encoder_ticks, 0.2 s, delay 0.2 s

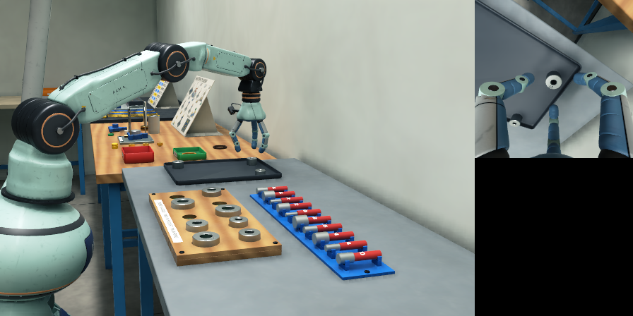R joints -30 54 39 -5 78 30, 576 337 50, 0 -1 -100, 100 1 0, 71, tips 0 -44 146, 38 22 146, -37 21 146. Torso joints 243. Base. Camera 53 -1337 380, 27 94 -20, 96 -27 0
1706,2667,2493,1990,2941,2393,71,0,-44,146,38,22,146,-37,21,146,243,0,0,2048

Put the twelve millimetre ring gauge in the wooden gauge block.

1709,2674,2509,1990,2916,2392,56,0,-39,146,33,19,146,-32,18,146,243,0,0,2048
